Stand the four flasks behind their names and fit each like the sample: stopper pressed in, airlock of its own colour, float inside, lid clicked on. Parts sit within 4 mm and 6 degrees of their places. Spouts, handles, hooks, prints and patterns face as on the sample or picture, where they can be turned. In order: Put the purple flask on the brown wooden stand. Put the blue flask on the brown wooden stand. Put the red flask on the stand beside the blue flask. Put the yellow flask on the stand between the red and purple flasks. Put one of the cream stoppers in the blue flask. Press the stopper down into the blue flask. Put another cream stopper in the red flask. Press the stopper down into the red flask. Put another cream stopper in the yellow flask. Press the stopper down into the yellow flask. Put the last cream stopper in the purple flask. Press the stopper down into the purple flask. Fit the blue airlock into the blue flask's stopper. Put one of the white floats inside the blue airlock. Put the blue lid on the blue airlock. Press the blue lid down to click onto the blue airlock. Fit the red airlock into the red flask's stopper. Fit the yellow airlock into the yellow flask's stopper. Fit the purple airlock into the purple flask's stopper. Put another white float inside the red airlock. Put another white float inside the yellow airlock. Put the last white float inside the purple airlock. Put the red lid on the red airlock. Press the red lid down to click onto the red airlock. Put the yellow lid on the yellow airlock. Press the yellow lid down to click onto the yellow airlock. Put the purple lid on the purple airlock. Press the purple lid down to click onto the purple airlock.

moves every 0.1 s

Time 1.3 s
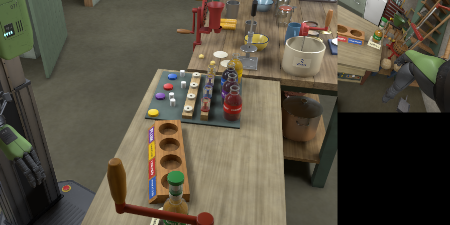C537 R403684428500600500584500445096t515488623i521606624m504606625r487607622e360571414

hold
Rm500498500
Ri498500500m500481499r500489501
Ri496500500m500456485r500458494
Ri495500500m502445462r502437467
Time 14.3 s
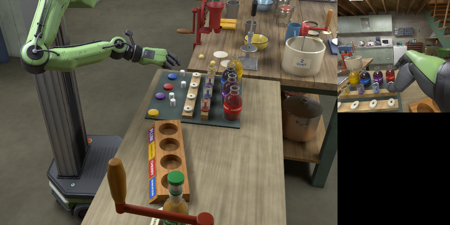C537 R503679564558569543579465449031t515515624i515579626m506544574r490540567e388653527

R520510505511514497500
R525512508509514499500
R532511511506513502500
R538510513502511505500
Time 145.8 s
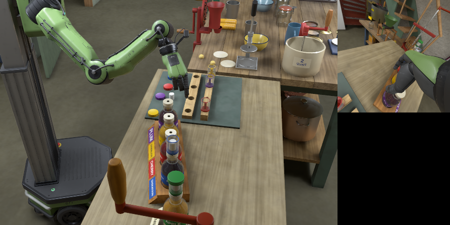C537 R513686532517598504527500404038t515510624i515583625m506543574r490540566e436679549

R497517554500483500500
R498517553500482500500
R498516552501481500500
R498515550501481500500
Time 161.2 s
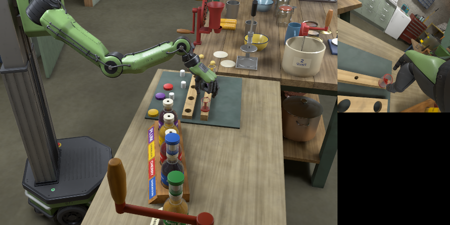C537 R538711562500600500589500454032t515514624i515579625m506543574r490541566e445683572

hold
R500500500
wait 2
R500509499t500503500i500499500
R500519499500500500500t500507500i500494500m500500499r500500499
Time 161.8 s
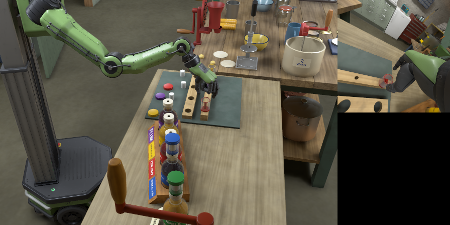C537 R538712562500600500589500454032t515515624i515579625m506543574r490541566e445684572

R500523499t500502500i500499500m500500501r500499500
R500520500t500506499i500494499m500500499r500500499
R500512500500499500500t500502500i500497500m500500501r500500501
R500507500t500504500i500496500
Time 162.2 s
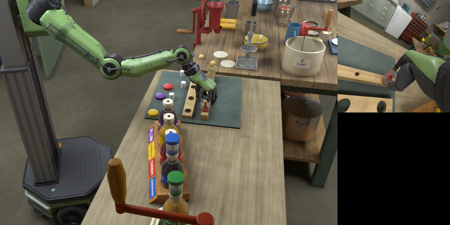C537 R538720562500600500589500454024t515520624i515574625m506544574r490540565e444686573

Rt500503501i500497501
R500501501t500504500i500496500
Rt500499500i500496500
Rt500504499m500500499
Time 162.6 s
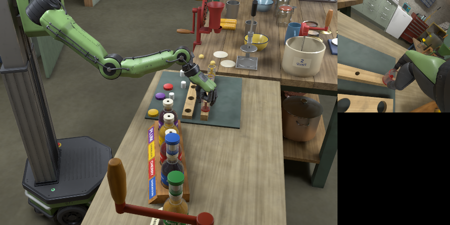C537 R538721562500600500589500454020t515522625i515572625m506543574r490540566e443686573

Rt501510498i501492498m500500497r500500497
Rt501517496i501488497
R500498500i501487497m500500497r500500497
R500485500500501500500i501486497m500500497r500500497
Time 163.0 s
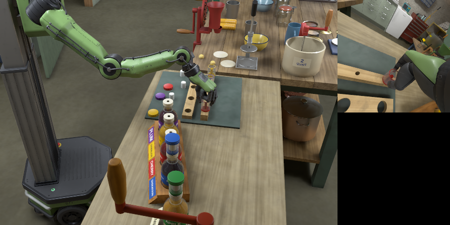C537 R538721562500600500589500454018t515524624i515571625m507543571r490540563e443686573

R499471497500502500500i502486497m500500497r500500497
R493463486500507500500t501514497m500500497r500500497
R486463473500512500500
R482466463500515500500m500500497r500501497
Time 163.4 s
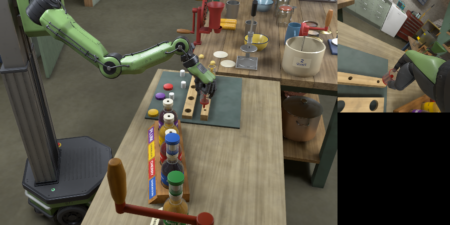C537 R536707556500600500584500446018t515524624i515571625m507544568r490540560e444683569

R480470458500517500500
R479472457500517500500m500500497r500501498
R479472457500517501500
R479472457500517501500m500501498r500501499
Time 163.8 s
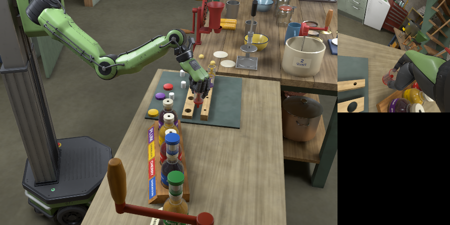C537 R527695538500600500568500427018t515524624i515571625m507544564r490542557e443678558

R479472457500517500500
R479473457500516500500
R478473457500515500500
R478474457500515500500
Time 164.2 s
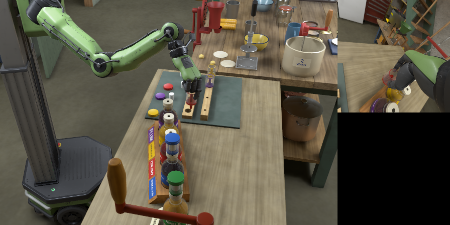C537 R519683520500600500548500413019t515524624i515571625m507545563r490542557e442670549

R478475456500514500500
R477478454500513501500
R476482453499513500500
R476490452499513500500
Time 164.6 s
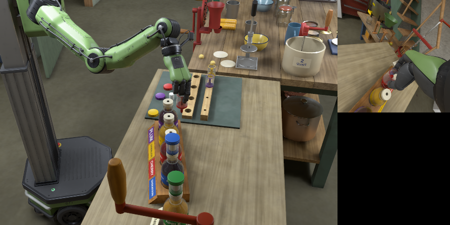C537 R510674500500600500530500405019t515524624i515571625m507545563r490542557e440661540

R477497454500513500500
R481506463500511500500
R487513475499509500500
R494512489499505500500
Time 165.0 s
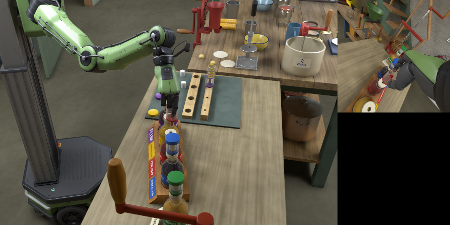C537 R502676484500600500514500401019t515524624i515571625m507545563r490542557e436657535

R498506497
hold
R499501501
hold
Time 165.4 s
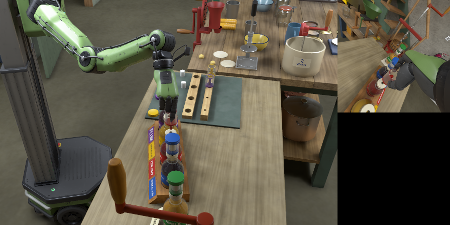C537 R502677483499600500512500401019t515524624i515571625m507545563r490542557e435658534

R500500500500500500500
hold
hold
R500502502
R500504502499501500500
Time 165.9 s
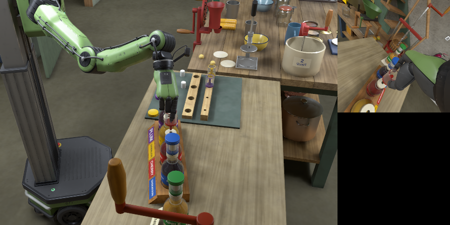C537 R502678484499600500512500401019t515524624i515571625m507545563r490542557e435658534

R500505502
R500505501499501500500
R500506501
R500506501500501500500
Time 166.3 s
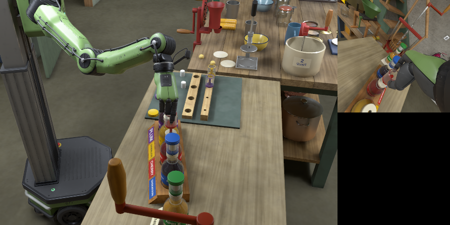C537 R502681484499600499510499401019t515524624i515571625m507545563r490542557e435660534

R500506501500502500500
R500505500
hold
hold
R501504501t502525493i503475492
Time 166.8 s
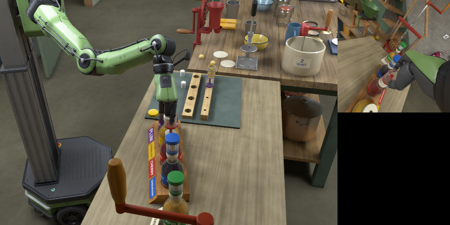C537 R502681484500600498509498400019t515524624i515571625m507545563r490542557e435660535

R501505502t504539484i506461483m500500501
R500509502500501501500t505544479i507457478
R500514502500502501500t505544479i508456478m500501500
R501517501501502501500r500501499
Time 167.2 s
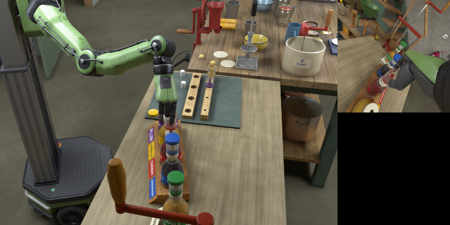C537 R502683485500600498508498400016t515527623i516572625m507545564r490542557e434661535

R502519500501502501500t505541481i507454477m500500499
R502522500501502501500i508452476
R502522500
R502517500501501501500
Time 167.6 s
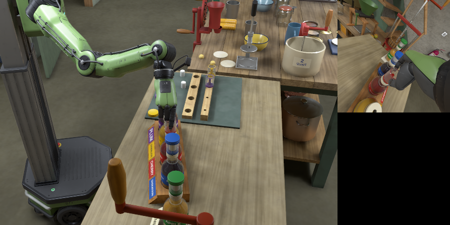C537 R502687485501600498505498400016t514529623i515573624m507545563r490543556e434663535

hold
hold
R501506498t504530488i506462486
R502503497501499501500t501511497i501486497
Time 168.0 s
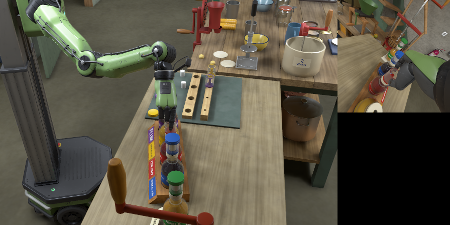C537 R502688485501600498505498400016t514528623i514573624m507545563r490543556e434663535

R502501497t500499500i500501500
R501500498500499501500t500499499i501503500
R500500499t501499499i501504500
R500497500t500498500i500504500
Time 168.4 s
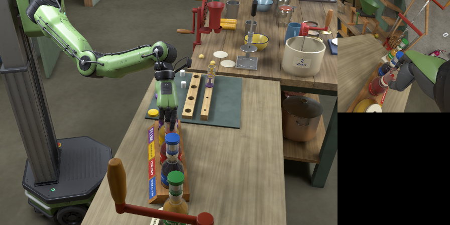C537 R502688484500600498506498400022t514524623i515576624m507545563r490543556e434663535

R500484500501498500500t501489501i500507501m500499505r500498504
R501472503502495500500t501487501i500504501m500498507r500497506
R506471518501492501500t501491501i500500501m500498507r500498507
R511478534500489501500t500498500i500498500m500500506r500499506
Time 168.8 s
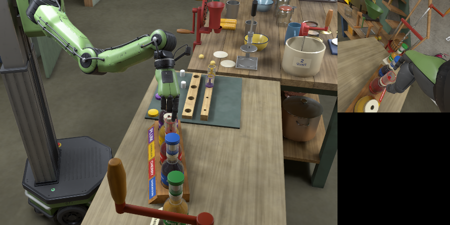C537 R504678489499600500515500401034t515512624i515580626m507543570r490541562e436660535

R516493546500487502500r500500504
R518505551500486502500t500502500m500501503
R518511551500485502500r500500501
R518511550500483501500
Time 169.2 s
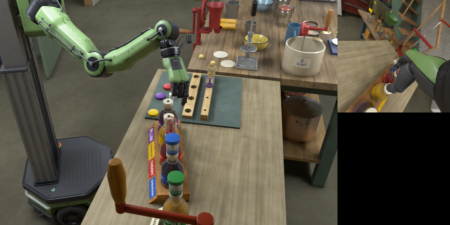C537 R510679510497600499536500407032t515514624i515579625m507544574r490540565e438666542

R517511549500482501500r500500501
R516510548500482501500
R516509545500481501500
R516509543500481501500
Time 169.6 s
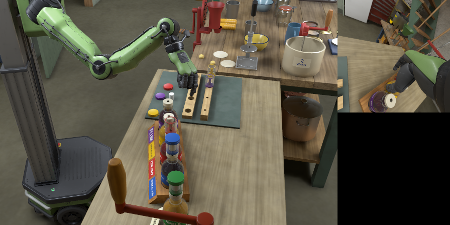C537 R516683527496600497557500418032t515514624i515579625m507544574r490541566e441673550

R516509543500481501500
R515509542499481501500
R515508542499482501500
R515509542500482501500
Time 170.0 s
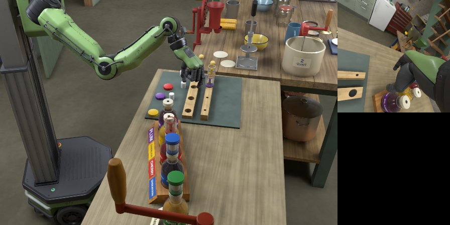C537 R523687547495600494579500439032t515514624i515579625m507544574r490541566e443679559

R515508542499482500500
R515509542499481500500
R514509542499481501500
R515509544499482501500
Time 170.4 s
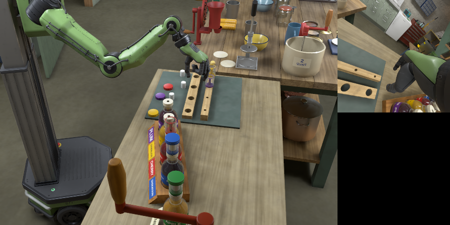C537 R528691564496599491593500463032t515514624i515579625m507544574r490541566e445682570

R515509544499482500500
R515509545499482500500
R515509546499481500500
R516510548499481500500
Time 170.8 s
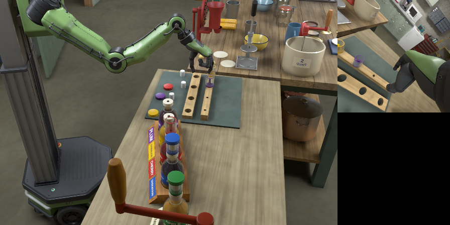C537 R535695583499599488599500489032t515514624i515579625m507544574r490541566e448683581

R516510549499482500500
R517510550499482500500
R517511551498482499500
R517511552499482499500
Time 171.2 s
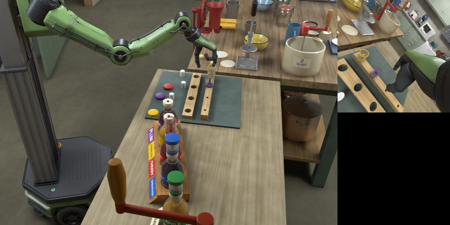C537 R542700604502599486599500516032t515514624i515579625m507544574r490541566e450680594

R517511552499483499500
R517510552499484499500
R515510549499486499500
R514510545499488499500
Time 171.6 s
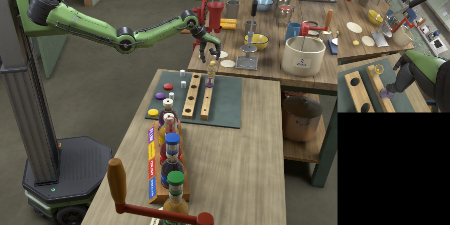C537 R548704625506599485593500538032t515514624i515579625m507544574r490541566e454673606

R510514534499491499500
R507517522499494499500
R503515510
R501508504
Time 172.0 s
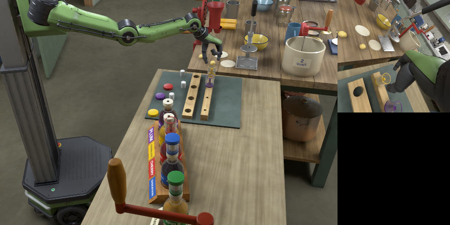C537 R551710633508598484589500545032t515514624i515579625m507544574r490541566e456666611

hold
R500501500
R500501500
hold
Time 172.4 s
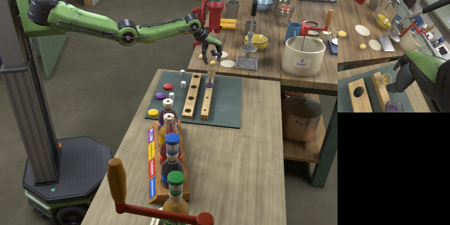C537 R551711633508598484590500544032t515514624i515579625m507544574r490541566e456666611

hold
hold
R500509500t500503500i500497500
R500518499t500504500i500496500r500500499
R501522499t500502500i500498500r500499500
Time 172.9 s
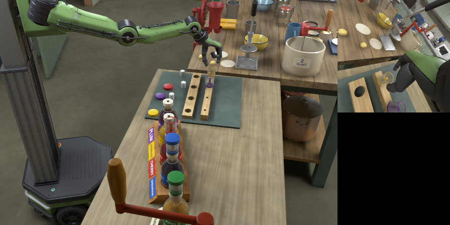C537 R551715633508598484590500544029t515517624i515577625m507544574r490541566e456667611

R501519500t500504500i500496500
R500512500t500502500
R499507500t500504500i500495500
Rt500504500i500495500r500501500
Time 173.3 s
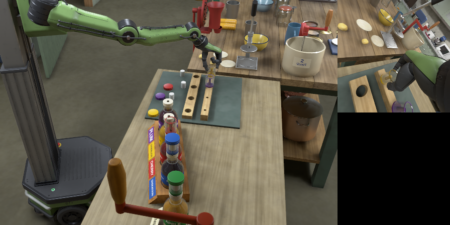C537 R551721633508598484590500544024t515520624i515573625m507544574r490540566e456666610

R500502500i500495500
Rt500499500i500499500
Rt500505499i501495499m500500499r500500499
Rt501511498i502490498m500500497r500500497
Rt501515497i502486497
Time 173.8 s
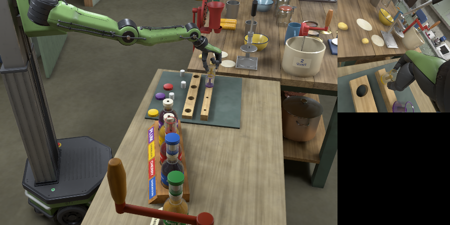C537 R551721633508598484590500544020t515522624i516570625m507544573r490540565e456666611

R500497500m500500497r500500497
R500484500t501514497i501486496m500500497r500500497
R500468500m500500497
R497456495500501500500m500500497r500500497
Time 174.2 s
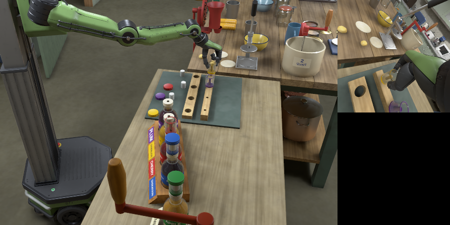C537 R551715633508598484590500544019t515522624i515569625m507544569r490541561e456667610

R494453488500503501500i502487497m500500497
R490460476500505501500m500500497r500501497
R487470467500507500500
R483480458500510500500m500500497r500501498
